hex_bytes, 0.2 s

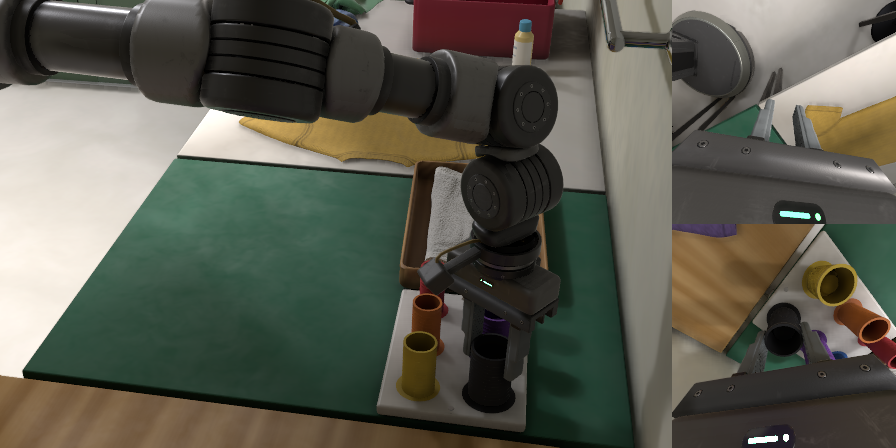R 163 645 768, 0 100 0, -68 0 73, 45. L -285 534 1482, 0 100 0, 79 0 61, 27. Camera 716, 0 53 85, 100 1 0

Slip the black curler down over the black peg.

80A803844800800800A27800800800800800800C11
